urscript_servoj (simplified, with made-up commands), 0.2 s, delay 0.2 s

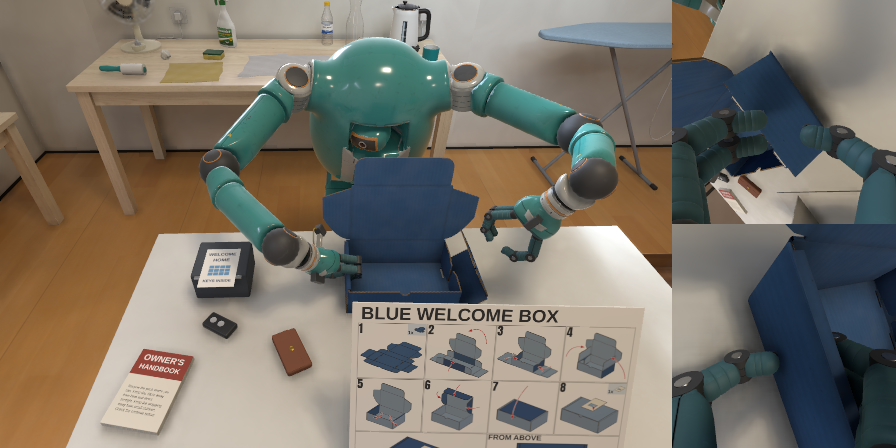R joints 88 53 -54 75 118 -85 -44, 525 -100 22, -36 60 -72, 29 80 52, 11, tips 0 -12 124, 12 15 130, -12 16 130. L joints 99 66 -51 76 -67 99 83, 555 211 136, -24 -41 -88, 63 62 -47, 25, tips 0 22 129, 12 -21 130, -12 -21 131. Torso joints 342. Base. Camera 1193 -157 734, -77 3 -64, 3 100 1
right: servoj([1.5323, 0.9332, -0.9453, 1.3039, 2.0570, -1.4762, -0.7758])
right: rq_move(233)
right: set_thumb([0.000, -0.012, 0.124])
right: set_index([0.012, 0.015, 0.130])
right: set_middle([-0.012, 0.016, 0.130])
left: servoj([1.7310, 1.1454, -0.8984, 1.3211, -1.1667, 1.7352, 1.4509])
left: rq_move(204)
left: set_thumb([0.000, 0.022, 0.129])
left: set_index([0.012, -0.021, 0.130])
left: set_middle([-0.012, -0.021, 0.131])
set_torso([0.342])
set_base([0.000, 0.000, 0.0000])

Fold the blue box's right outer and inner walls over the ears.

right: servoj([1.5230, 0.9133, -0.9534, 1.2701, 2.0603, -1.4804, -0.7845])
right: rq_move(255)
right: set_thumb([0.000, -0.009, 0.125])
right: set_index([0.012, 0.007, 0.126])
right: set_middle([-0.012, 0.009, 0.127])
left: servoj([1.5695, 1.2374, -0.8809, 1.3242, -0.9750, 1.5749, 1.7993])
set_torso([0.341])
